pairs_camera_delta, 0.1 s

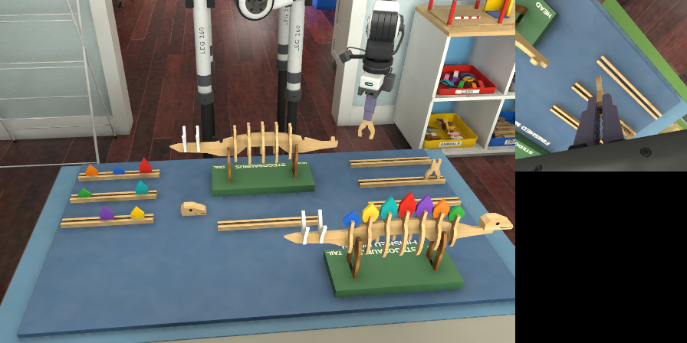R 281 -144 1147, 0 81 59, 45 -52 72, 5. Base. Camera 739, 1 -81 -59

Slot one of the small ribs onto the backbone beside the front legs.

position x=-28 y=-8 z=-16 rotation rx=-0.1 ry=+7.8 rz=+6.3 grip=-5 | base forward=+0 left=+0 turn_left=+0.0
